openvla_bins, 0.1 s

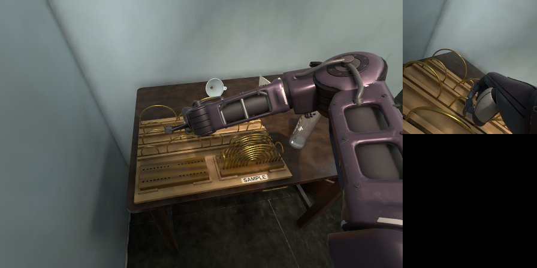R -50 -18 621, -16 54 83, -16 -84 52, 0, tips 15 33 89, 16 44 91, 5 37 57, -8 33 52, -17 33 47. Base. Head -12 46. Camera 1245, 0 -70 -72

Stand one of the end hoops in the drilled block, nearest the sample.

128 128 128 128 128 128 0 128 128 128 128 128 128 128 128 127 128 128 127 128 128 127 128 128 128 128 128
